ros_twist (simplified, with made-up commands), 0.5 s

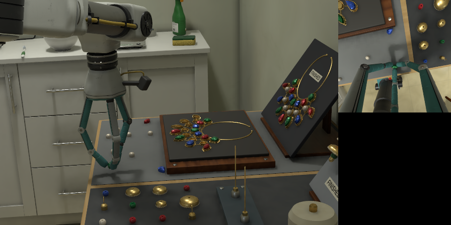R 419 -150 26, 0 0 -100, -61 -79 0, 13, tips 0 -12 200, 11 6 200, -11 7 200. Base. Camera 569 -1212 489, -2 95 -32, 100 1 -4

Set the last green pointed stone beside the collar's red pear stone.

twist: {linear: {x: 0.129, y: 0.184, z: 0.063}, angular: {x: 0.00, y: 0.01, z: 1.28}}
gripper: {position: 0.010}
thumb: {thumb_x: 0.000, thumb_y: 0.000, thumb_z: 0.000}
index: {index_x: 0.001, index_y: 0.002, index_z: -0.001}
middle: {middle_x: 0.000, middle_y: 0.000, middle_z: 0.000}
cmd_vel: {linear: {x: 0.000, y: 0.000}, angular: {z: 0.000}}
